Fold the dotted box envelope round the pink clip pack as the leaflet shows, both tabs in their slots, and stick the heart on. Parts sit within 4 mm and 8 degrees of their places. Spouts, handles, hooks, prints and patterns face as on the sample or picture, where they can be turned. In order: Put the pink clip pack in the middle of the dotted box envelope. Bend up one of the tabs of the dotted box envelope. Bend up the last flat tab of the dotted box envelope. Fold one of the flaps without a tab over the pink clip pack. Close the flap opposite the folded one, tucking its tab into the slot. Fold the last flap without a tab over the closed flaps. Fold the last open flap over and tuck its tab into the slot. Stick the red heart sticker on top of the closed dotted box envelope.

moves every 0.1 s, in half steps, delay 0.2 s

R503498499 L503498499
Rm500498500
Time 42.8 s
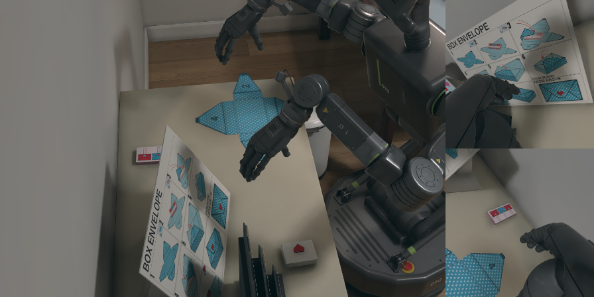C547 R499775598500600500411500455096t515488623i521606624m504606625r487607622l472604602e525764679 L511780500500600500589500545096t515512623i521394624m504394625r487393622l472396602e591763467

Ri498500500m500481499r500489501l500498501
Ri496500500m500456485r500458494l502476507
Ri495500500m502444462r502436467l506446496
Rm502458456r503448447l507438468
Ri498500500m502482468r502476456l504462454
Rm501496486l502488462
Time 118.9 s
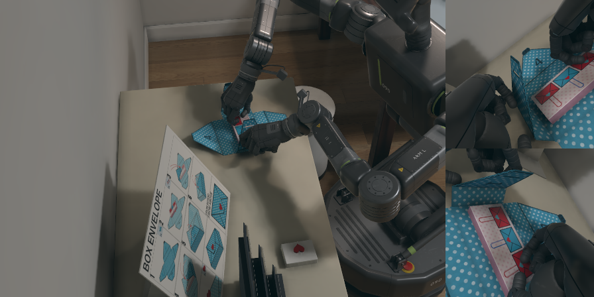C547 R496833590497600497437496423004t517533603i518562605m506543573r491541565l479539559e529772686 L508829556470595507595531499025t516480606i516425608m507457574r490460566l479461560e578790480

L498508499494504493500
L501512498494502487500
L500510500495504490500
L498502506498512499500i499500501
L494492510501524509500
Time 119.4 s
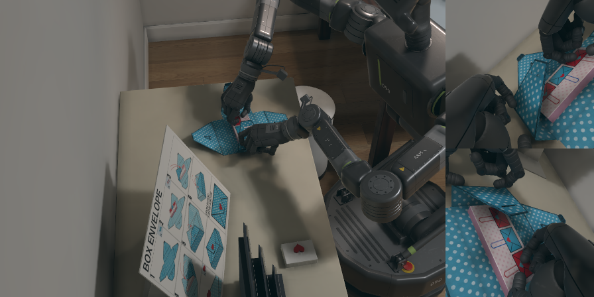C547 R496833590497600497437496423004t517533603i518562605m506543573r491541565l479539559e529772686 L507830556469595504594532489025t516480606i516425607m507457574r490460566l479461560e578788479

L490488513503534514500
L490488515502542512500
L489492517502544505500i500501500e508470486
L490494513500532500500i500501499
L496498511500510496500
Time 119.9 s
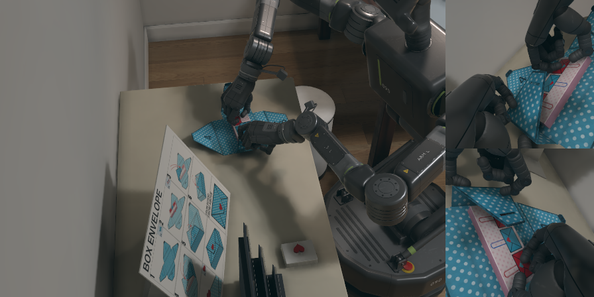C547 R496833590497600497437496423004t517533603i518562605m506543573r491541565l479539559e529772686 L505829560465593513586538466025t516481606i516425608m507457574r490460566l479461560e580788476

L502504512497494492500
L503506508495486490500
L502504505497486492500
L501502503498492495500t501500500
hold
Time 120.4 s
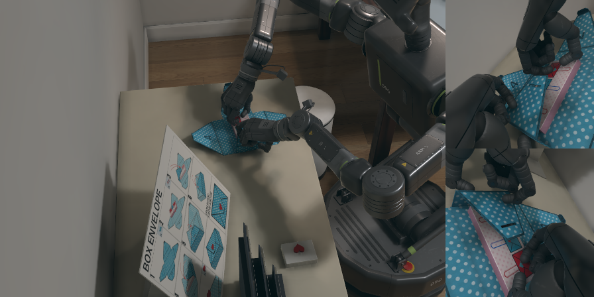C547 R496833590497600497437496423004t517533603i518562605m506543573r491541565l479539559e529772686 L504829562470595513587532462024t516481606i516426607m507457574r490460566l479461560e578783477

hold
hold
R503518503 L500504500
R503514503 L499508502
R504502501 L502510501
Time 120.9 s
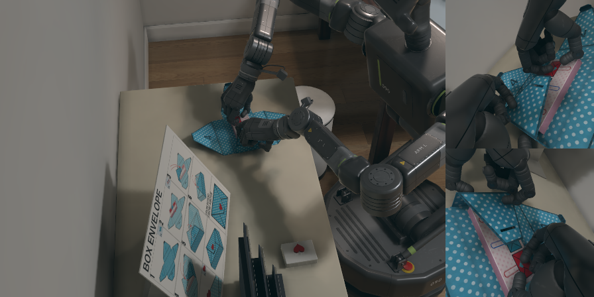C547 R496833590497600497437496423004t517533603i518562605m506543573r491541565l479539559e529772686 L504830562471595511588531464025t517481606i516426607m507457574r490460566l479461560e577782479

R504488501 L502510501t501501500
R503474503 L503512499
R500464511500502500500t501497501 L503516499i500500501
R502464533494516498500i500501500m500500501r500500501l500500501 L504516500t501500500i500500502
R503472557490534494500t500499500 Li500499502
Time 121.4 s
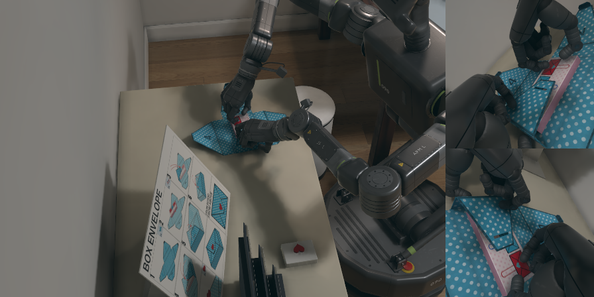C547 R497830590498600498437498423009t517530606i518565608m506543573r491541565l479539559e529771686 L504831563471595512588532464025t517481606i517425606m507457574r490460566l479461560e577784479

R502480576488544491500 Lt500497499i500502501m500500499r500500499l500500499
R503484585487548490500 Lt500494499i501505500m500500497r500500497l501500497
R504486588487548490500 L503514499t500492499i501508500
R506488588488548491500 Lt501492499i501508500m500500497r500500497
R502488589488544491500 Lm500500497r500500497l501500497
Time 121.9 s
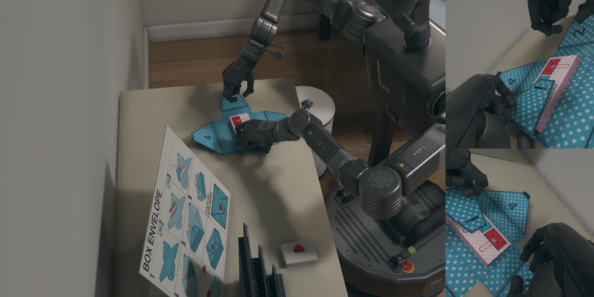C547 R497824606502599488416496446011t517529606i518565608m506543574r491540566l479539560e542775698 L504832563470595512588532464024t516480606i517425605m507457572r490460564l479461558e577785479

R501490586490538492500e580532531 Lt502495499m500500497
R494496581494524493500e571532526 Li500506500m500500497r500500497
R490506569497510497500e556528516 Lm500500497r500500497l500500498
R490528541493502497500 Lt502497499i500505501m500500497l500500498
R498548516488500497500 Lt502499500i500504502m500500497r500499497l500499498
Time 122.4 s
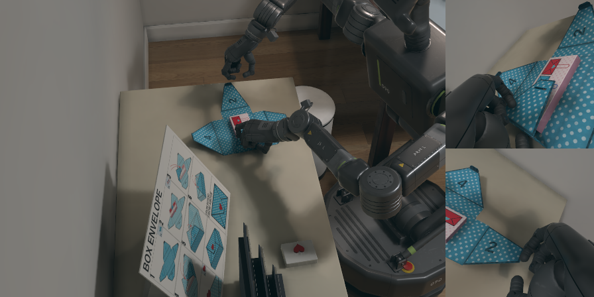C547 R497822627504598479403498475011t517529606i518566608m506543574r491540566l479539560e563783708 L504831563470595512588532464021t514478606i517426605m507457568r490460560l479461555e577785479

R504560495484498496500 Lt502500500i500503502m500499498r500499499
R504556489486500497500 Li500502502m500499500r500498500l500498500
R504536491490500498500 Lt502501500i500501502m500500502r500499502l500499502
Lm500500504r500500503l500500503
Lm500501504l500501503
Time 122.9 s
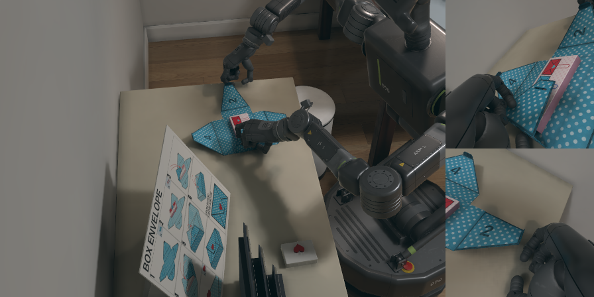C547 R496835630507595469403498475011t517529606i518566608m506543574r491540566l479539560e569785710 L504831563470595512588532464022t514478606i517426605m507456565r490459558l479459553e578785479

Lt502501500i500500502m500500504r500501503
Ll500501502
R502498494502500501500t499494500i499506500 Lm500500502r500500502
R504498484506500500500t499492500i499509500 Lt501499500i500502502
R506492479514500503500t499492500 Lt501498500i500503502m500500499r500500499l501499499
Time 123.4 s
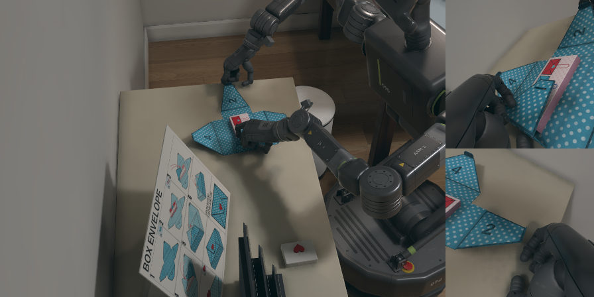C547 R496835629506595468403498475011t517529606i518566608m506543574r491540566l479539560e569785710 L504831563470595512588532464024t515479606i517425605m507456570r490460562l478461556e578785479

R509476478521500506500 Lm500500497r499499498
R511462477529500507500 Lr499500497l501499498
R515452474535500509500t500499500 Lm500500497r500499498
R517456468535500509500 Ll500500498
R518462460531500508500
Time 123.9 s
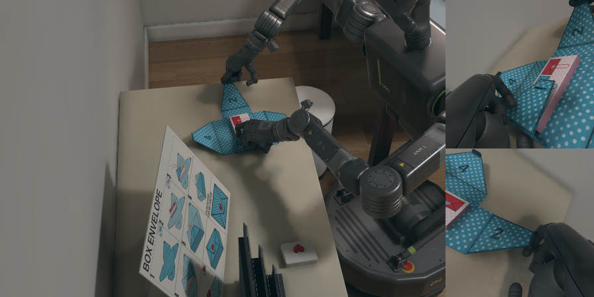C547 R498830625502599484403498475024t516520606i517575608m506543574r491540566l479539560e562782708 L504831563470595512588532464024t515479606i517425605m507456568r490459561l479460555e578785479

R518474453524500505500
R518484449
R516498448500500500500
R515508452491500496500
R508514464482498497500
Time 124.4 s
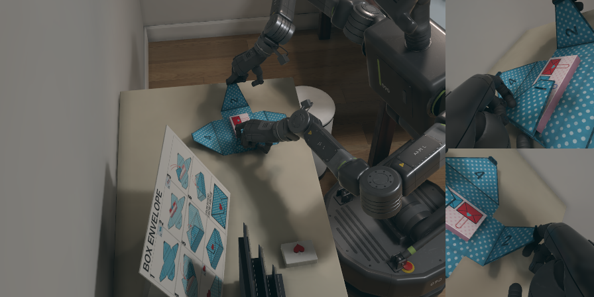C547 R502824615497600503403498475025t516519606i516575608m506543574r491540566l479539560e544775699 L504831563470595512588532464024t515479606i517425605m507456567r490458560l479460554e578785479

R498518482472496495500 Ll500500501
R489524496460496493500
R481530503454496491500
R479534505455496489500
R478536502460494486500
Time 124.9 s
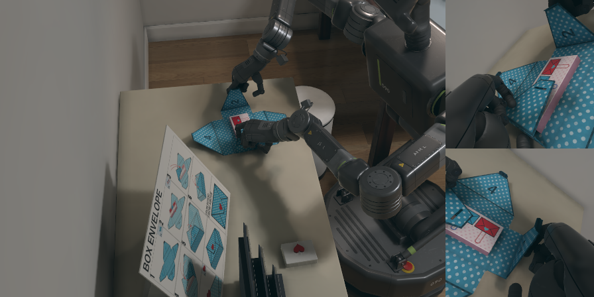C547 R502829608502598481404497473024t516519606i517575608m506543574r491540566l479539560e545776700 L504831563470595512588532464024t515479606i517425605m507456567r490458560l478460554e578785479

R482526497475496492500
R490506494497498501500
R499488487516500513500
R503478482530498522500
R504474480531494530500 Lt501499500m500500501
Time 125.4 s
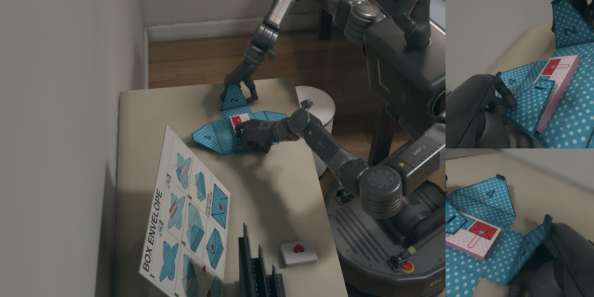C547 R497834608508592462404497471024t516519606i517574608m506543574r491540566l479539560e552779704 L504831563470595512588532464024t515479606i517425605m507456567r490458560l478460555e578785479

R502476477529488531500
R503482482520488525500
R503490488511492515500
hold
Ri499501501
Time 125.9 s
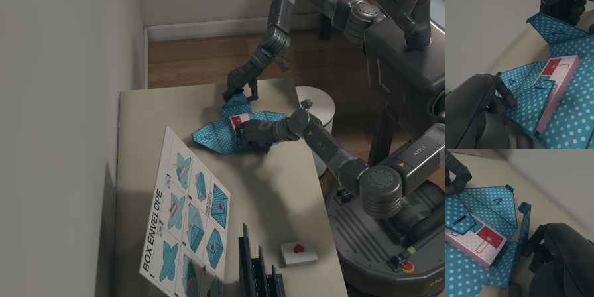C547 R497830604489598483409483463024t516519606i517574607m506543574r491540566l479539560e544777699 L504831563470595512588532464024t515479606i517425605m507456568r490458560l478460555e578785479

hold
R501498498500498500500i499502501
R498496493497488512500
R495492490497478525500
R494492487494474532500i500501500
R494492487495476528500
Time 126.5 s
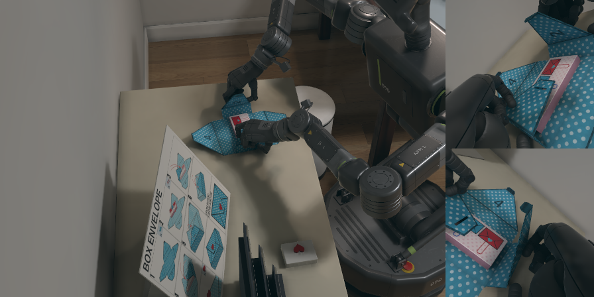C547 R497829604486597482411479460024t516519606i516575608m506543574r491540566l479539560e544777699 L504831563470595512588532464024t515479606i517425605m507456568r490458560l478460555e578785479

R497498492500484515500 Li500502502m500500501r500501501
R499504497506492502500
R501510498509498495500
R501510498512498492500
R502504494507492498500i500499500
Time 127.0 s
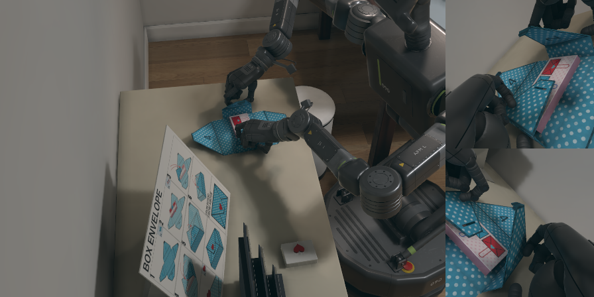C547 R495829602472594478423465446025t516519606i516575608m506543574r491540566l479539560e547778701 L504831563470595512588532464024t515479606i517425605m507456568r490459561l478460555e578785479

R501496492499482504500
R501492486493470508500
R502488479492460510500i500499500
R501490477493456506500
R501490477497460501500
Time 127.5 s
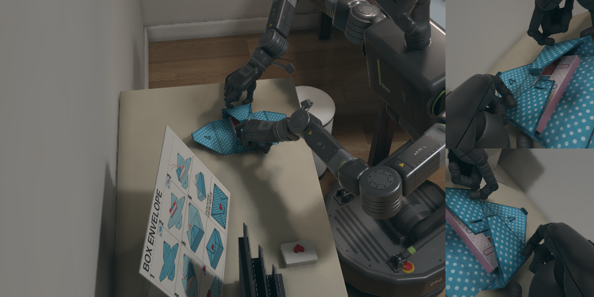C547 R495829600475594477430466437025t516519606i516575607m506543574r491540566l479539560e547778701 L504831563470595512588532464024t515479606i517425605m507456569r490459561l478460555e578785479

R502494477503476499500
R506498479506492496500
R506500491506502496500t501500500 L505508498
R503498503 L505502498
R502498507 L505496498
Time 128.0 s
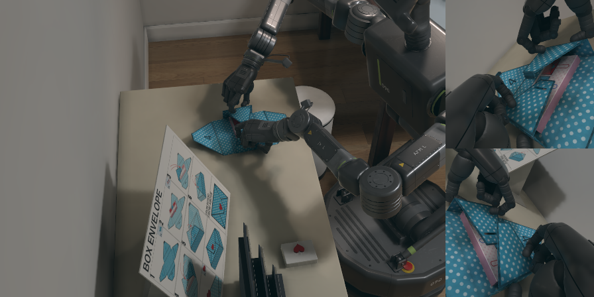C547 R495828594481594471449465422024t516519606i516574607m506543574r491540566l479539560e545778699 L504831563470595512588532464024t515479606i517425605m507456569r490459561l478460555e578785479

L503492499
Rt499500500 L503492499l500500501
Ri500501500 Lm500500501r500500501
Lm500500502l501501502
Lr500500502
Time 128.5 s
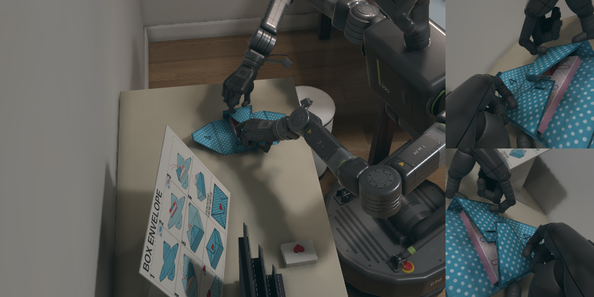C547 R495828595481594472447466422025t517519606i516574607m506543574r491540566l479539560e545778700 L504830563471595511588531464022t516479606i517427607m507456569r490459561l478460555e577783479

Lm500500502
Lr500500502l500500501
Lm500500502l500500501
Ri500499500 L503498499l500500501
Ll500500501
hold
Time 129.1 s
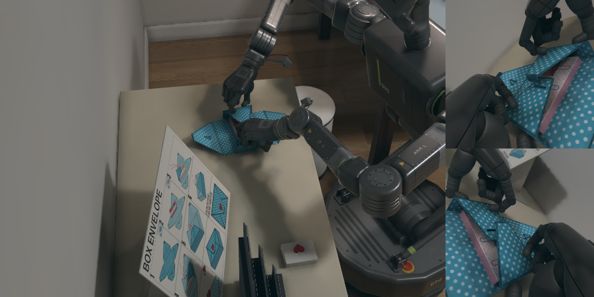C547 R495828595481594472447466422025t516519606i516575607m506543574r491540566l479539560e545778700 L504830563471595511588531464022t516479606i517427607m507456572r491459564l479461558e577783479

Lr500500501
hold
hold
R503500499 L503498497m500500501
R503502499
Ri500500501 Lt501502500i500499500
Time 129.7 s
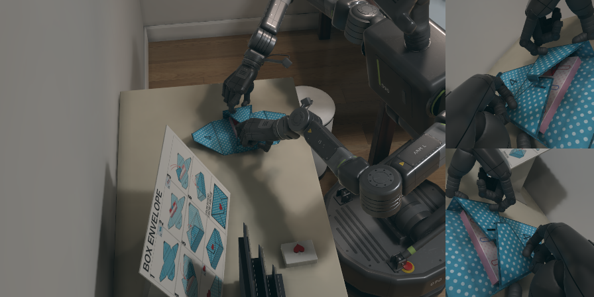C547 R495828595481594472447466422025t516519606i516574607m506543574r491540566l479539560e545778700 L504830563471595511588531464022t516478606i517427607m507456573r491459565l479461558e578783479

L503498499t500502500i499498500m500500501r500500501l500500501
Li500498500
hold
Li500499501
hold
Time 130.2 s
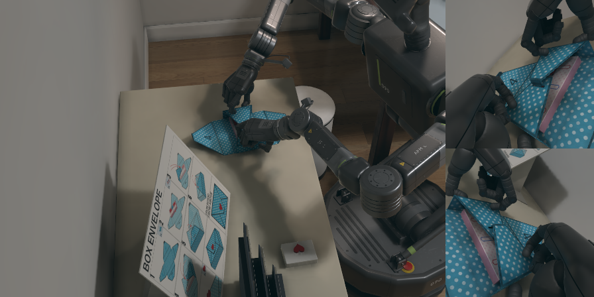C547 R495829595481594472447466422025t516519606i516574608m506543574r491540566l479539560e545778700 L504830562471595511588531464024t516480606i516425607m507456574r491459566l478461559e578783478

Ri500501499
L503496499
L503496499500498500500
hold
Li500501500
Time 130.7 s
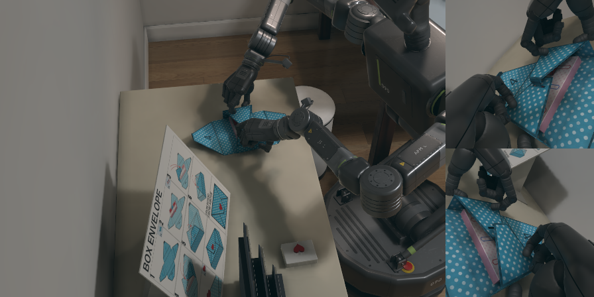C547 R495829595481594472447466422025t516519606i516575607m506543574r491540566l479539560e545778700 L504830562471595511588531464025t516480606i516425608m507456574r491459566l478461559e578783478

hold
hold
Ri500500501
R502500501 Li500501499
hold
R503502499
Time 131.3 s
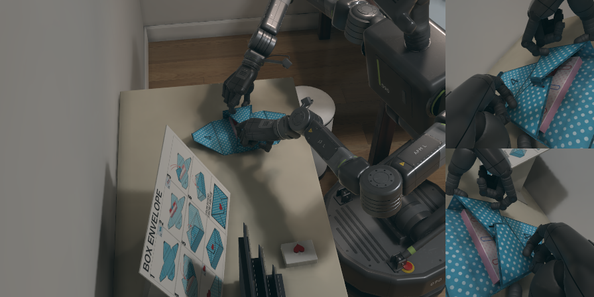C547 R495829595481594472447466422025t516519606i516575607m506543574r491540566l479539560e545778700 L504830562471595511588531465025t516480606i516425608m507456574r491459566l478461559e578783478

Ri499499500
R503500497 L502500501
Rt501500500 Li500499500
R503498497
R503500497 L502498501i500499501
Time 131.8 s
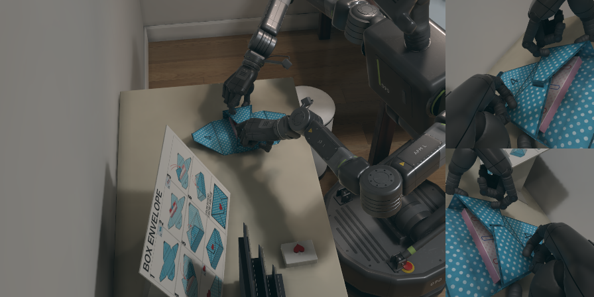C547 R495829595481594472447466422025t516519606i516575608m506543574r491540566l479539560e545778699 L504830562471595511588531465024t516480606i516426607m507456574r491459566l478461559e578783478

hold
R501500498 Li500500501
R501500498
hold
R503500499
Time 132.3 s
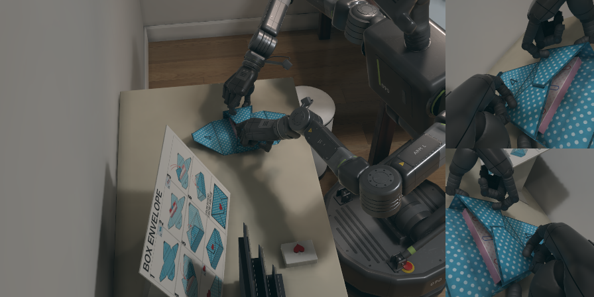C547 R496829595481594472447466422025t516519606i516574608m506543574r491540566l479539560e544778699 L504830563471595511588531465025t516480606i516425608m507456574r491459566l478461559e578783479

hold
hold
R501482503t501500500 L506478496
R497468503503498499500 L510460495501498498500t500503501i499497500
R491466494506486496500i500500499 L524458505500484494500t500505502i499495501
R487480484510472491500t500502500i501497500 L538476519501468487500i499496501
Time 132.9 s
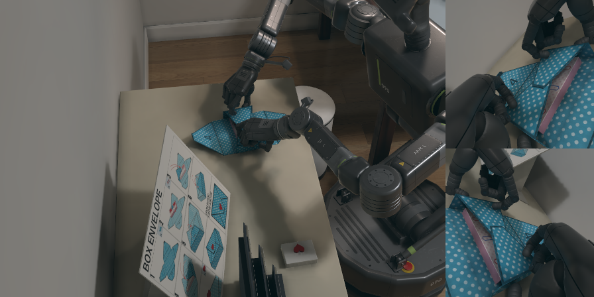C547 R496829595482594472447467422025t517519606i516574608m506543574r491540566l479539560e545778699 L505829562472595511589531465025t516480606i516425608m507456574r491459566l478461559e578783478

R484488474511462487500t500505500i501495500 L548488532500456485500e461484549
R482492469512458485500 L553494536498452482500
R482492465513454484500i500495500 L560494539497450481500
R482492463513454484500t500503500i500495500 L560494539497450481500
R485492462513456484500i500495500 L557498542498454482500
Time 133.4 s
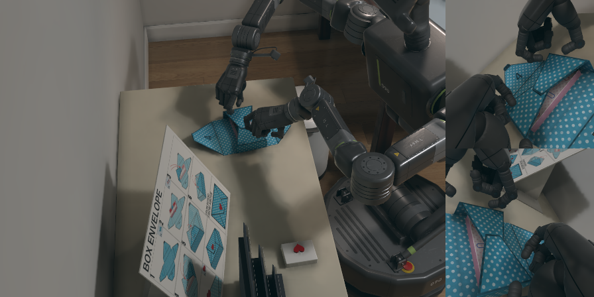C547 R492825591495597477465477409019t517523606i517570608m506543574r491540566l479539560e537775693 L514824567479598505597521490032t516485608i516421609m507456574r491459566l478461559e572778486

R484494464515456484500t500502500i501495500 L551506546500460485500e464502587
R484494464515456484500t500503500i500495500 L545520556500474489500e470510583
R484494464512456485500t500504500i500495500 L535534559e478518573
R487498467512456485500t500504500i500495500 L524548544
R492504471512460485500t501504500i501495500 L511550521
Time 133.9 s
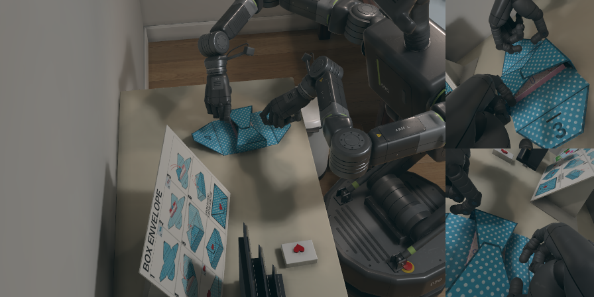C547 R488824583516598491500491400011t517527606i518563608m506543574r491540566l479539560e521773675 L527825578492600499597508525032t516485608i516421609m507456574r491459566l478461559e562778506

R502520479510476491500t501504500i501495500e476504441 L502534505500500500500
R513536488505490498500t500504500i500495500e492508477 L502514501
R519544497t500504500i501495500e500514500
R522542500t500504500i501496500e500518504
R516534498t500504500e501516503
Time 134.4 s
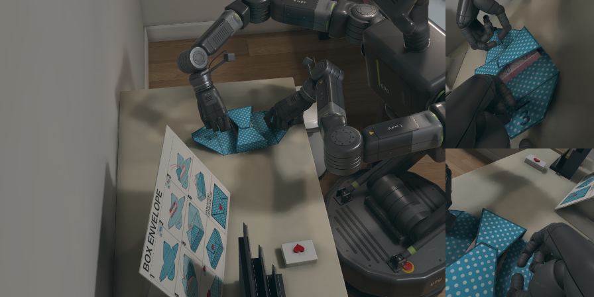C547 R487828577526597505526498403001t518533607i519555608m506543574r491540566l479539560e512774658 L529835584493600498596508526032t516485608i516421609m507456574r491459566l478461559e561784512

R510526497t500504500e500512500
R505518498t500503500
R506516500t500504500
Rt500504500
hold
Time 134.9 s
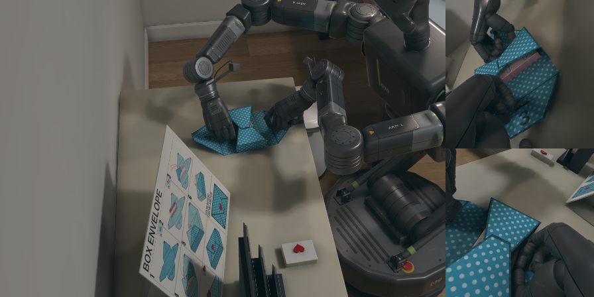C547 R490836577525597505526498403000t518538606i520552608m506543574r491540566l479539560e513777659 L529835584493600498596508526032t516485608i516421609m507456574r491459566l478461559e561784512

R504510500
Rt500500499i500498499l500500499
Rt500503498i500495497m500500498r499500498l500500498
Rt501506497i501492496m500500497r500500497l501500497 L496498499
Rt501507497m500500497 L485498494e501508498
Rm500500497r500500497l501501497 L478496491499500504500e502518494
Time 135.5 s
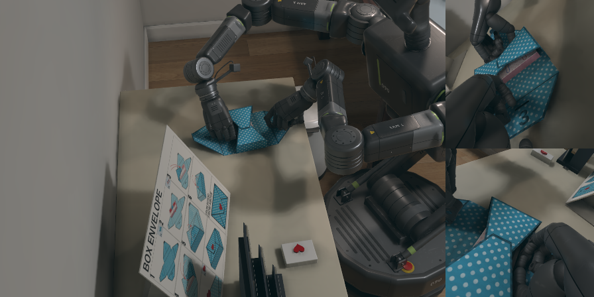C547 R490836577525597504526498403000t518540605i520551607m506543574r490540565l479539559e513777659 L529835584493600498596508526032t516485608i516421609m507456574r491459566l478461559e561784512

Rm500500497r500500497 L477488489497500512500e502514494
L479474487495500517500e501498496
Rm500500497r500500497l500500498 L482464486493500523500e500482496
L481456484494500521500e500472494
Rm500500497r500501497l500500498 L477452482495500517500t499500500e500470489
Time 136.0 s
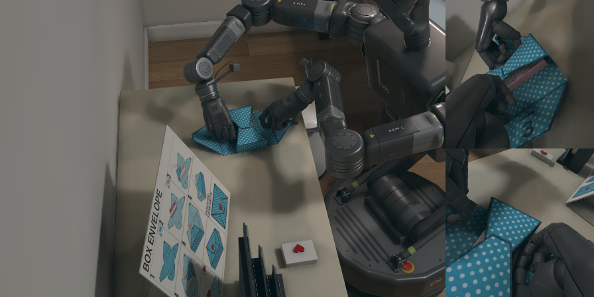C547 R490836577525597504526498403000t518539605i520550607m507544569r490540561l479540555e513777659 L524833582486599496596514525032t516485608i516421609m507456574r491459566l478461559e561786511

L468450477497500512500e502470484
Rm500500497l500501498 L461454474e504474478
Rm500501498r499501498 L455464472e506478479
Rm500501498 L453474471
Rr499501499l500501499 L452484470
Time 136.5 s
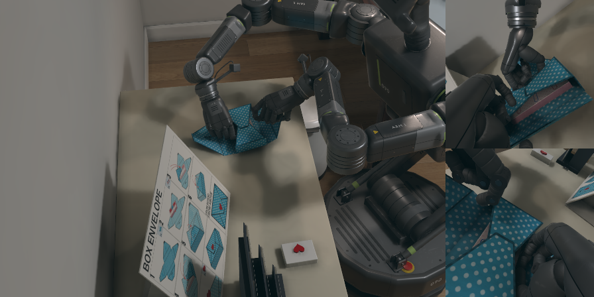C547 R490836577525597504525498403000t518539605i520550607m507544565r491541558l479540552e513777659 L517822577474596493593527524032t516486608i516421609m507456574r491459566l478461559e561779508

Rm500501499r500502499 L453494471
L462504472505498504500
L481512473515494506500t499500501
L495518474522490509500
L505520476522488509500e515528467
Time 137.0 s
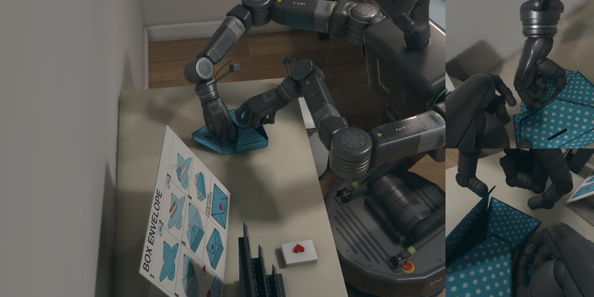C547 R490836577525597504526498403000t518539605i520550607m507545563r490543556l478542551e513777659 L505819570474596494593527525032t516486608i516421609m507456574r491459566l478461559e563778503

L508520480521486506500
L509516482522486504500
L507516483522486504500t499500500
L503512486520486504500
L502512490514490501500
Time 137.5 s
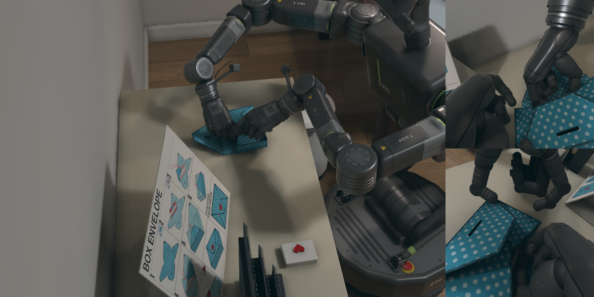C547 R490836577525597504526498403000t518539605i520550607m507545563r490543556l478542551e513777659 L505823565468594508588526540032t516485609i516421609m507456574r491459566l478461559e567784496

L500512494509494499500
L501512496t499501500
hold
hold
Lt498501501
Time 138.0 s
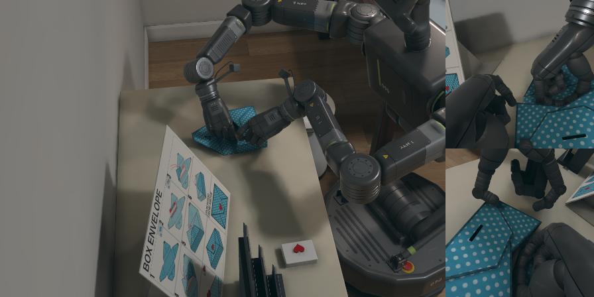C547 R490836577525597504525498403000t518539605i520550607m507545563r490543556l478542551e513777659 L505825564466593517584522549032t516485608i516421609m507456574r491459566l478461559e569789493

hold
R504506501
R498488499 Lt497501502
R490466498
R481444495i501493496
R471440491499502502500
R451454489498512510500t500505498i500496497m500499503r500499502l500499501e496478483
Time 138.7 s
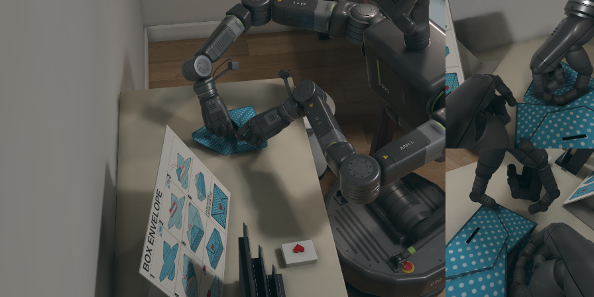C547 R488832577525597505526498403000t518539606i520550608m507545563r490543556l478542551e512777658 L505825564467593517585521549032t516486608i516421609m507456574r491459566l478461559e569789493

R430472487497526518500t500500499i498503499m500498507r500498506l501498506e497480490 Lt497501501
R415486486495534524500t500497501i498507500m500500508r500499506l501498505e497486490
R410496484494534526500t500496501i499507500m500498506r500498508l500499504e496496488
R410500484494534526500m500499504e495498485
R416508484495532524500m500499503l500500502e496502483 Lt497501501
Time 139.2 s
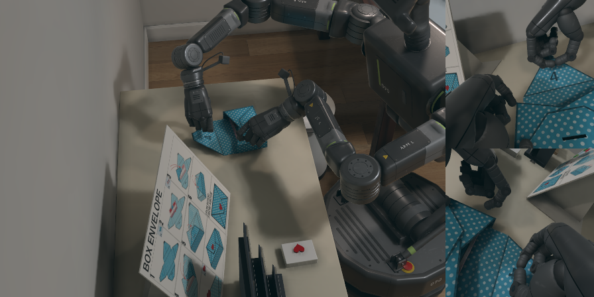C547 R472824574514599499509498400000t518539606i519554607m507544570r490542561l479539556e512772656 L505825564467593517585522549032t516485608i516421609m507456574r491459566l478461559e569789493

R439524485497522518500 L503508499
R469542486
R492550493m499501501l500500502
R501542496
R504524500
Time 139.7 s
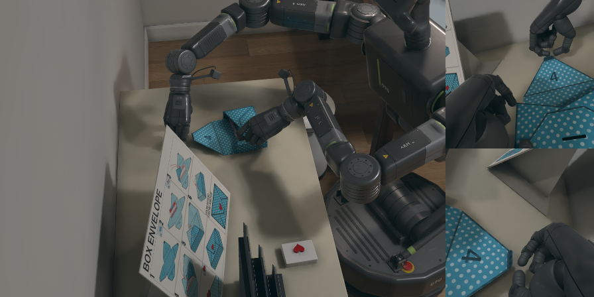C547 R456831570500600495491495401000t517536606i519558608m507543573r490540566l478539558e510774651 L505825564466593517584522549032t516485608i516421609m507456574r491459566l478461559e569789493

hold
Rl501500500 Lt497501501
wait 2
R508498501
R516498502
R521498502
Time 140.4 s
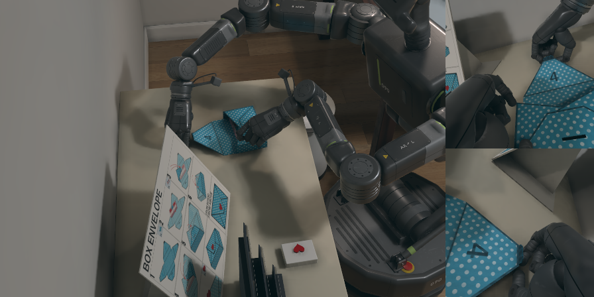C547 R457835570499600495491495401000t517536606i519558608m506544574r490540566l479539559e510777651 L505825564466593517584522549032t516485608i516421609m507456574r491459566l478461559e569789493

R522494500
R522482500500496500500
R523470502500490500500
R525456501500482500500e502482505 Lt497502501
R530450501501478498500e500478500
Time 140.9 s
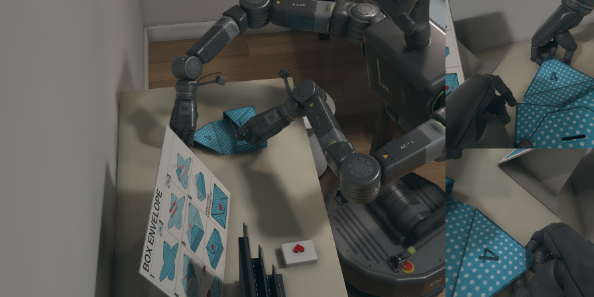C547 R461834570499600495492495400000t517536606i519558608m506544574r490540566l479539559e511776654 L505825564467593517585522549032t516485608i516421609m507456574r491459566l478461559e569789493

R535442503501472492500
R543442506501470486500
R553444508501472481500
R565454510504476480500
R572468513505482483500
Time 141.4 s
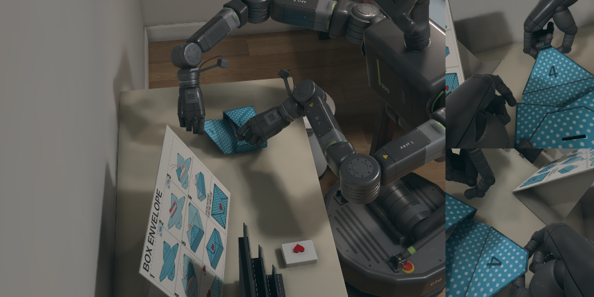C547 R469822571505600495512495401000t517536606i519558608m506544574r490540566l479539559e511771655 L505825564467593517584522549032t515486608i516421609m507456574r491459566l478461559e569789493

R577480517503488486500e509490527
R579494518t501501500
R576506519501498498500t501501499i500499499
R562518516499498504500t500502499i500497499m500500497r500500498l500500498 L504508500
R548526510497500507500r500500497 L506506500
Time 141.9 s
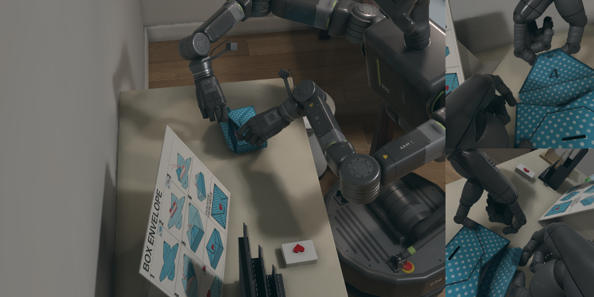C547 R486815575518598499525495403000t517536606i519558608m506544574r490540566l479539559e514769661 L505825564467593517584522549032t515486608i516421609m507456574r491459566l478461559e569789493

R532532506497500514500t500502499m500500497l500500497 L508504501
R522532504495502517500t500501500m500500497r500500497 L511504500
R514530503495502517500l500500498 L511502500
R508524501496500516500t500498502i499503502m500499503r500500502l500500502 L508502501
R504514500497500512500i499504502m500500505r500500502 L506502500
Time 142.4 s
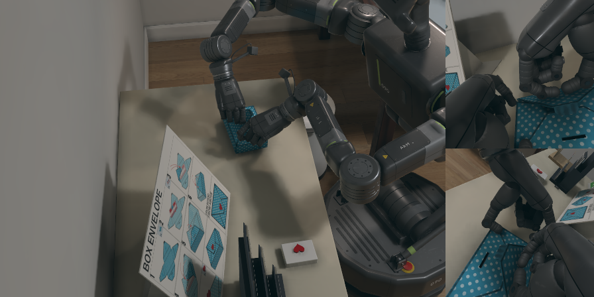C547 R497822578509600497526495403000t517539605i519555606m506543570r490540563l479539556e518772671 L505825564466593517584522549032t515485609i516421609m507456574r491459566l478461559e569789493

Rt500497501i499504502
Rt500497501r500500502l500500502 Lt499501500
hold
Rt500499500i500501501
L503502499
